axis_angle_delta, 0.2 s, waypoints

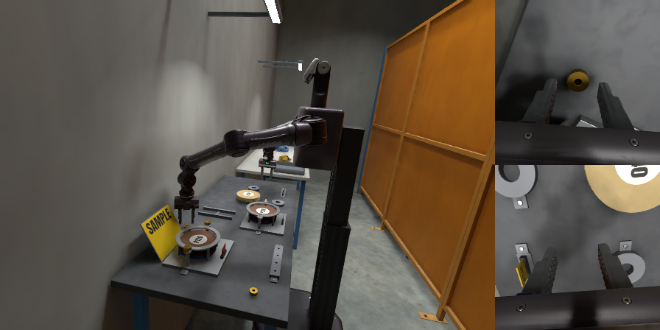R 299 -334 136, 0 0 -100, 100 0 0, 46. L 602 216 42, 0 0 -100, -91 -42 0, 46. Base. Camera 134 1224 624, 18 -95 -25, -98 -20 7

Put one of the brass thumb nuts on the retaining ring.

right position: 0.0 0.0 0.0
left position: -0.1 0.0 -1.3; rotation: 0.19 -0.49 -0.85 0.2
base: 0.0 0.0 0.0
